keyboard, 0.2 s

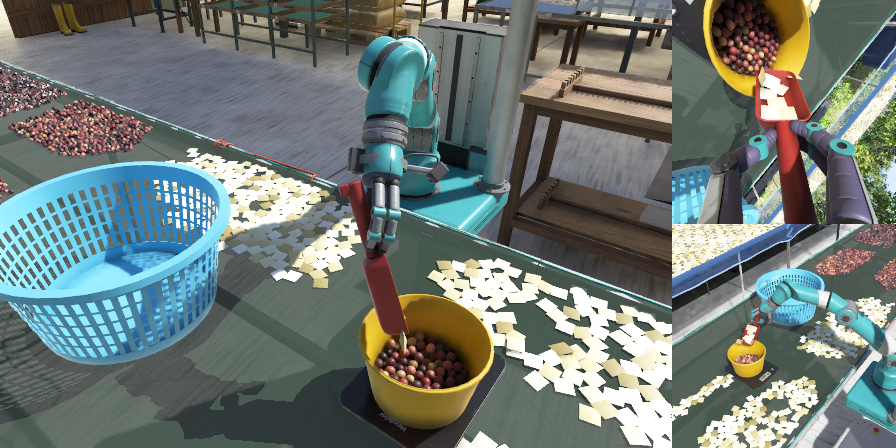R 43 368 515, -12 78 -62, 23 -58 -78, 12, tips 0 -13 121, 10 12 122, -10 15 123. Camera 608, -1 55 83, 100 2 0

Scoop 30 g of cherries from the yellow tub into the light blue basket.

> d21 f1 s5 i2 q3 j14 x12
